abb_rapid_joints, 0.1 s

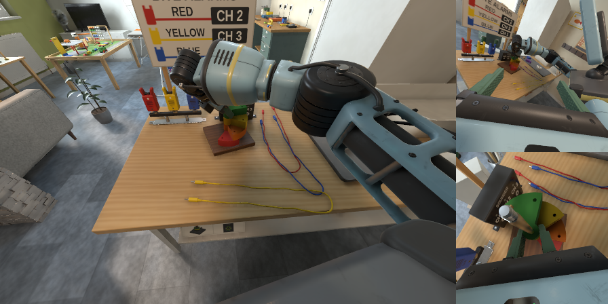R joints 131 4 -99 54 -113 101 110, 689 -143 123, 27 -54 -80, -89 -45 0, 28. L joints 30 52 59 134 -46 74 -4, 318 324 328, 46 -88 -7, -86 -46 23, 110. Torso joints 319. Base. Head -15 46. Camera 219 -21 420, 67 -18 -72, -26 -97 0
T_ROB_R: MoveAbsJ [131.1,4.1,-99.5,54.4,-112.8,101.4,110.0], vmax, fine, tool0;
T_ROB_R: g_MoveTo 28.5;
T_ROB_L: MoveAbsJ [30.0,52.2,59.3,133.9,-46.2,74.0,-4.0], vmax, fine, tool0;
T_ROB_L: g_MoveTo 110.0;
Set_torso [318.8];
Set_base [0.0,0.0,0.0];
Set_head [-15.1,46.0];

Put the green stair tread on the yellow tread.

T_ROB_R: MoveAbsJ [131.0,4.3,-99.5,54.8,-112.8,101.4,110.2], vmax, fine, tool0;
T_ROB_R: g_MoveTo 43.5;
Set_base [0.0,-0.1,0.0];
Set_head [-15.3,46.0];
